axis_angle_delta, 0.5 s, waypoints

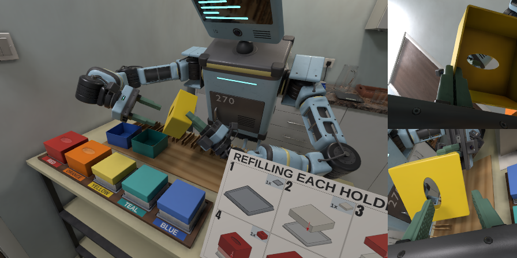R 500 -170 1074, -46 80 -37, 84 27 -46, 58. L 465 -56 1085, 7 -84 54, -28 -54 -80, 1. Base. Camera 941 194 1339, -79 -38 -49, -46 88 5

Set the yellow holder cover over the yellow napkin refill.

right position: -1.9 3.4 -1.6; rotation: -0.77 0.64 0.02 1.0
left position: 0.0 0.0 0.0; rotation: -0.21 0.96 0.20 0.1; gripper: 0.0
base: 0.0 0.0 0.0
